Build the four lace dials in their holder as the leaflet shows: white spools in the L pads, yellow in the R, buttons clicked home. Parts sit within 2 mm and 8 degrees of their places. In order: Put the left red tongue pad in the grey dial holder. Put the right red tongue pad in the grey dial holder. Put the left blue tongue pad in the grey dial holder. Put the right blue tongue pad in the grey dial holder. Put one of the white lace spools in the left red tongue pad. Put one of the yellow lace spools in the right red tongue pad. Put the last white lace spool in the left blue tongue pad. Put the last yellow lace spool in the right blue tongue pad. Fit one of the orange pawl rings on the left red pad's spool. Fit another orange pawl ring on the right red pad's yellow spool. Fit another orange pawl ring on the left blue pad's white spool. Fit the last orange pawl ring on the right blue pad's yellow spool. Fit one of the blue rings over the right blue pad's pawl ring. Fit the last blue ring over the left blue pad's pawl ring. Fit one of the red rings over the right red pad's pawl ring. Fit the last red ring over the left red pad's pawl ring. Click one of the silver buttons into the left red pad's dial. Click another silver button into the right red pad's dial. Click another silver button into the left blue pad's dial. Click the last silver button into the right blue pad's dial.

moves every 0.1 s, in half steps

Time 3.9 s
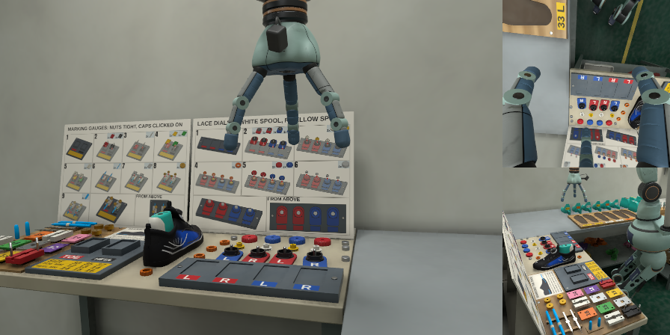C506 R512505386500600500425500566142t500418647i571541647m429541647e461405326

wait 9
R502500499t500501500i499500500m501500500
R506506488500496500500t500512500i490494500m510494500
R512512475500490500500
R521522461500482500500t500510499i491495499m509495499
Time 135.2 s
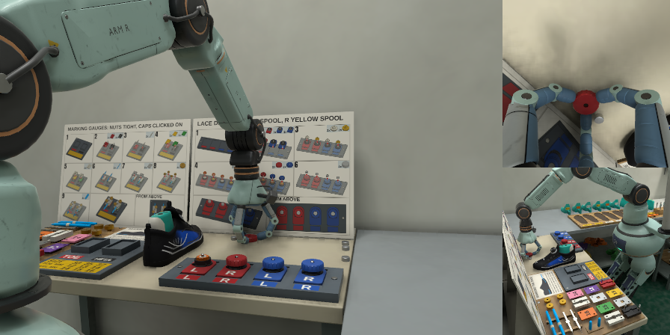C506 R496568479500600500401500486033t500475632i521512632m478512632e470455412

R496476489
R488466472
R477464447500498500500
R466468423
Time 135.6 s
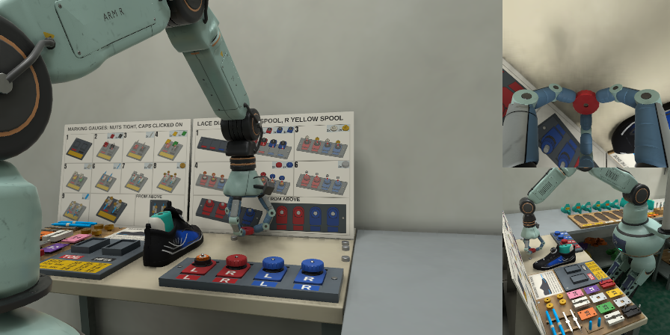C506 R494561472500600500401500486033t500475632i521512632m478512632e468445408

R461474408
R458480402498498500500i494497497m505497497
R458486400498496500500t500504498m506497497
R458488400i493496496
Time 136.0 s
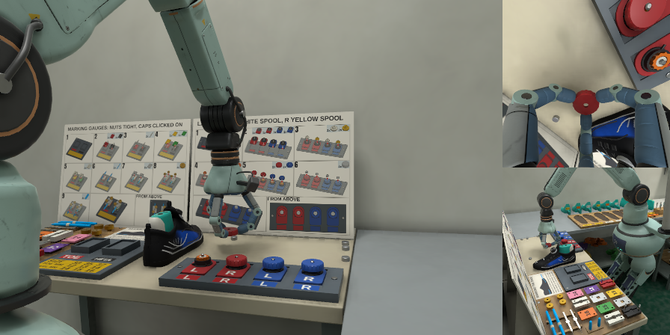C506 R485557451501600501401501484033t500475632i521512632m479512632e463429397

R460490404498498502500
R464492413498498502500m506496497
R469496429498498500500
R477502447498498500500
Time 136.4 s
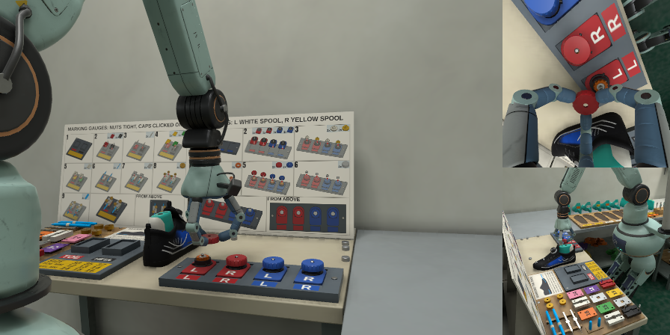C506 R477555432500600501402500483033t500475632i521511632m479512632e459419388

R486510468
R495514487
R500514498
hold
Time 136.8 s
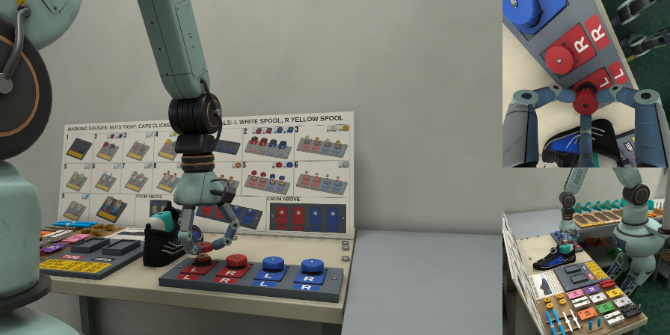C506 R475557428500600500402500482033t500475632i521511632m478512632e459419388

hold
hold
R500500500
R500502498
R498504498
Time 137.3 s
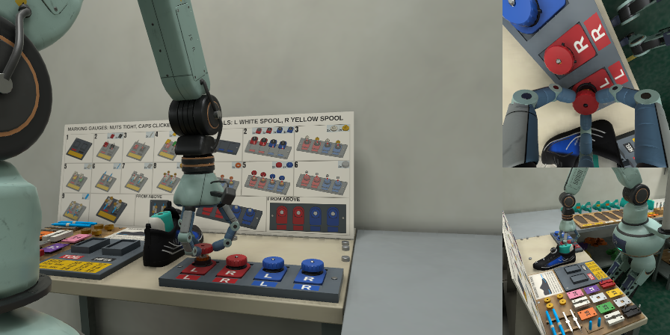C506 R475558428500600500402500482033t500475632i521511632m478512632e459419388

R498508498
R500510498
R500510500
R500510500
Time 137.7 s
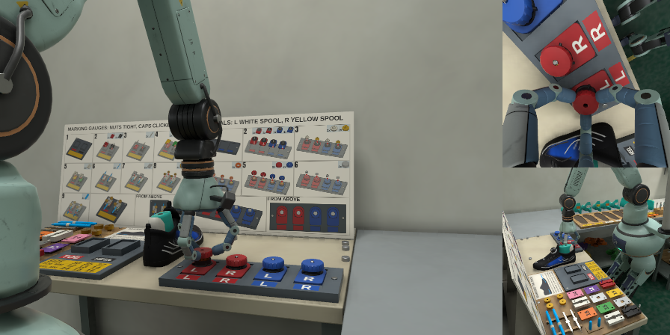C506 R475560428500600500402500482033t500475632i521511632m478512632e460420389

R500512500
R500510500
R500508500i494496498
hold
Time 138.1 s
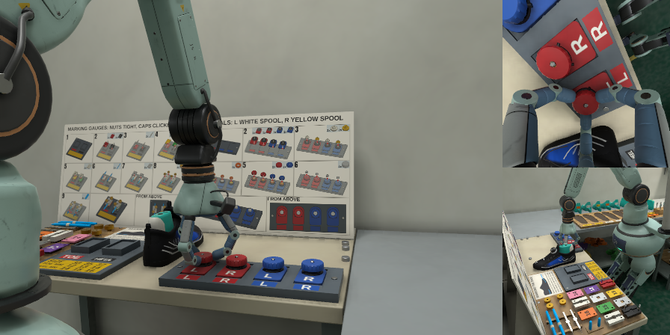C506 R475562428500600500402500482033t500475632i521511632m479512632e460421390

R500502500
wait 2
Rt500503499i496497498m504497498
Rt500501499i499499499m501499499
Rt500499500i501501500m499501500
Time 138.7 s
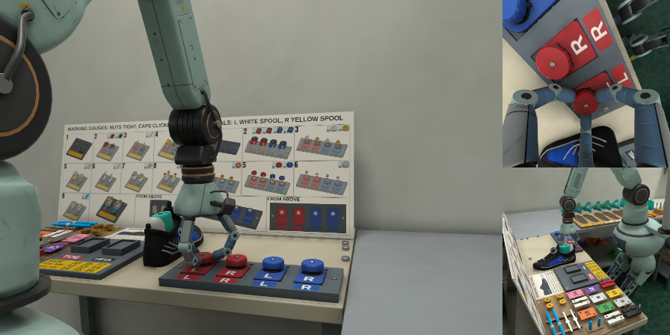C506 R475562428500600500402500482034t500474632i521511633m478512632e460421390

Rt500497500i503502500m497502500
Rt500496500i503502500m497502500
hold
Rt500499500i502502500
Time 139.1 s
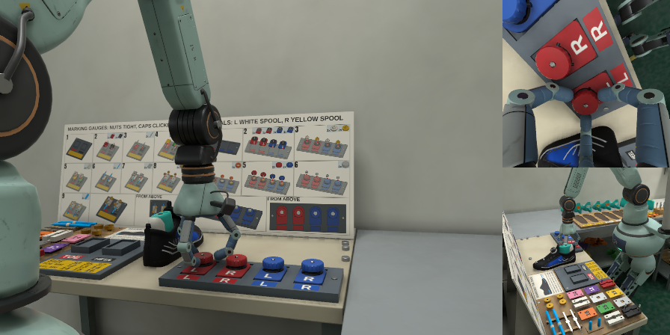C506 R475562428500600500402500482042t500470632i525513633m475514632e460421391

hold
R500498500
R500490502
R501480506
R505474524
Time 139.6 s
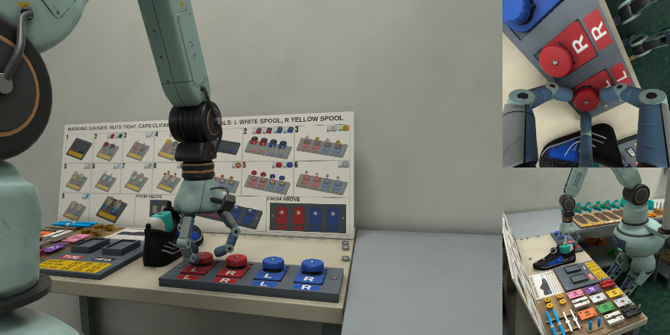C506 R475560428500600500402500482042t500470632i526514633m475514632e460420389

R511474545500498500500
R515486566
R519498584500498500500
R520504592
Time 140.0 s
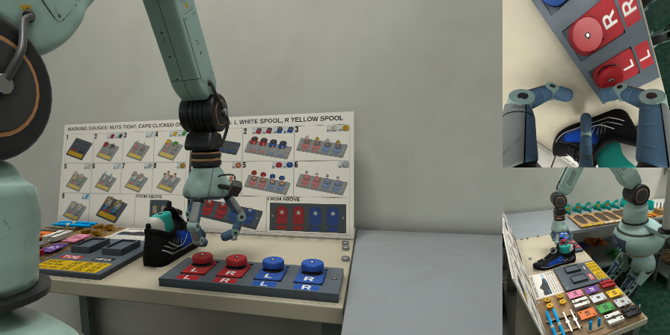C506 R478556442500600500402500481042t500471632i526514633m475514632e460424393

R520508592502498500500
R520510588502498500500
R520512590500498500500
R520512590500498500500
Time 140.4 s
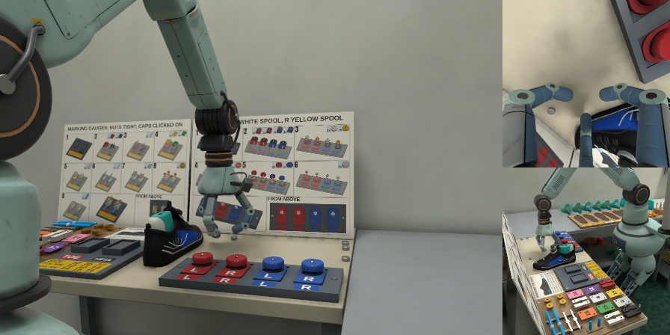C506 R482558462500600499402499479042t500471632i526514633m475514632e462435403

R520512588502498500500
R517510574
R514510560502498500500
R511510543
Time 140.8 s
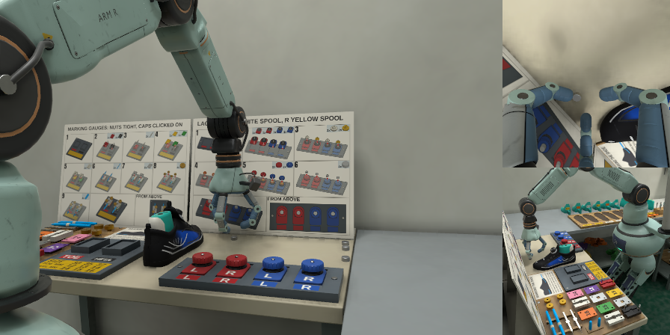C506 R486561479500600499402499478042t500471632i526514633m475514632e464448411

R505508527
R503504514
hold
hold
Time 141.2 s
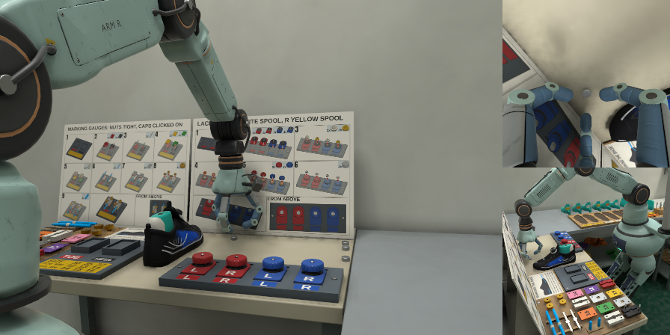C506 R487562482500600500403500478042t500471632i526514633m475514632e465452413

hold
R500508500t500508500i494497500m506497500
R500516500t500502500i498499499m501500500
R500520500t500503499i496498498m504498499
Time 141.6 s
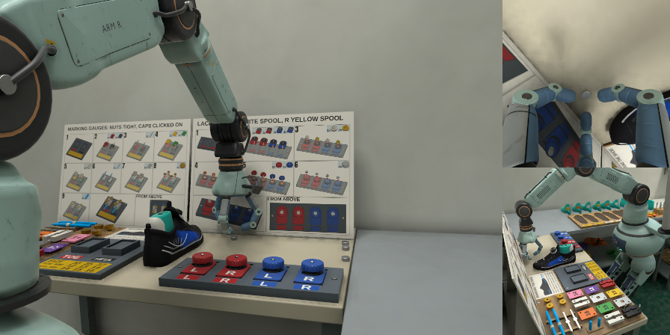C506 R487564482500600500402500478035t500475632i523513633m478513632e465453413

R500522500t500503500i496498500m504498500
R500518500
R500512500i497498501m503498501
Rt500503500i496498500m504498500
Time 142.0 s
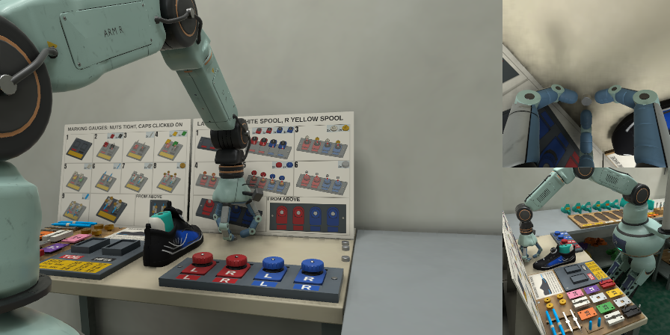C506 R487567482500600500402500478028t500478632i519511633m481511632e465455414

Rt500503500i496498500m504498500
Rt500504500
Rt500499500
Rt500503500i496498500m504498500
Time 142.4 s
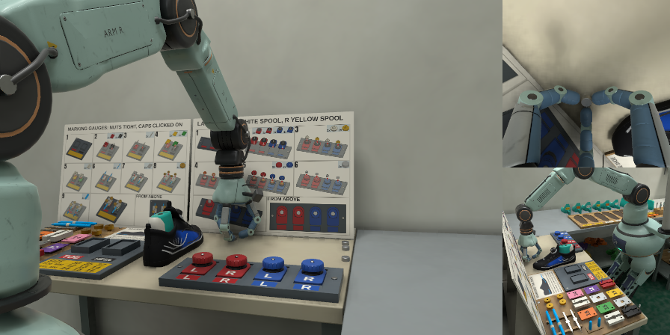C506 R487567482500600500402500478020t500480632i515509633m485509632e465455414

Rt500504500i496497500m504498500
Ri496497500m504497500
Rt500504500i496497500m504497500
Rt500504500i495498500m504497500
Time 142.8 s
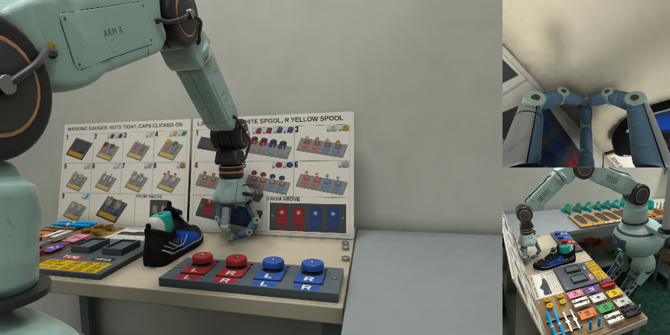C506 R487567482500600500402500478011t500485633i511506633m489506633e465455414

Rt500500499i498499499m502499499
Rt500502497i495497495m505497495
Rm505498496
R500500500t500503499i496498497m504498497
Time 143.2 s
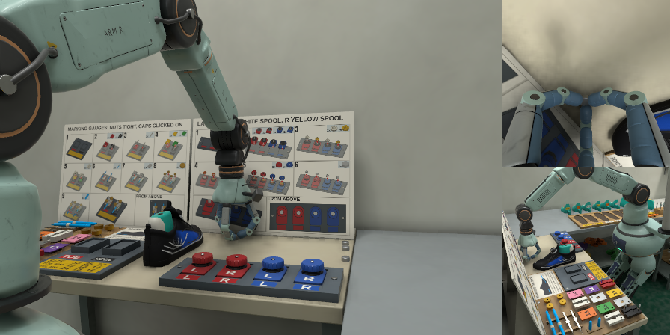C506 R487567482500600500402500478010t500485632i511505632m489506632e465455414

R500492498t500503499
R499480494i495498497m505497496
R494470479t500503498
R490462459
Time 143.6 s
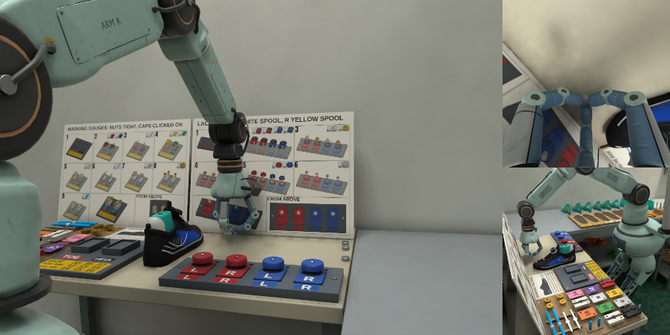C506 R486563479500600500402500478010t500485632i511506632m489506632e464451412

R484464430
R479470406t500504497i494497496m506496495
R477478396t500505497i493496495m507496495
R477482394i492496495m508495494
